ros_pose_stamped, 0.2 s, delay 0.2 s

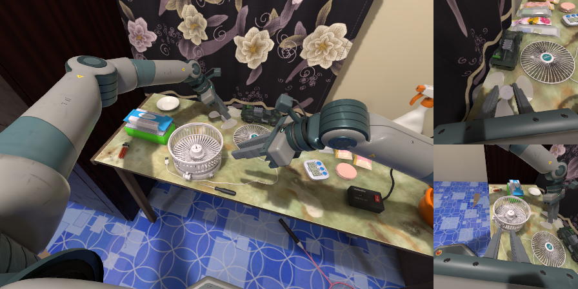R 486 69 193, 18 68 -71, 97 -25 0, 24. L 819 193 32, 24 -51 -82, -90 -43 0, 39. Base. Head 17 48. Camera 131 24 615, 63 20 -75, 30 -95 0
right_pose: {position: {x: 0.4862, y: 0.0687, z: 0.1934}, orientation: {x: -0.732, y: -0.565, z: -0.301, w: 0.232}}
right_gripper: {position: 0.0241}
left_pose: {position: {x: 0.8190, y: 0.1932, z: 0.0324}, orientation: {x: 0.808, y: -0.508, z: 0.252, w: 0.160}}
left_gripper: {position: 0.0388}
base: {forward: 0.0000, left: 0.0000, turn_left: 0.000}
head: {pan: 0.303, tilt: 0.840}

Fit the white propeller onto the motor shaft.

left_pose: {position: {x: 0.8175, y: 0.1930, z: 0.0673}, orientation: {x: 0.806, y: -0.512, z: 0.251, w: 0.161}}
left_gripper: {position: 0.0309}
base: {forward: 0.0001, left: 0.0000, turn_left: 0.000}
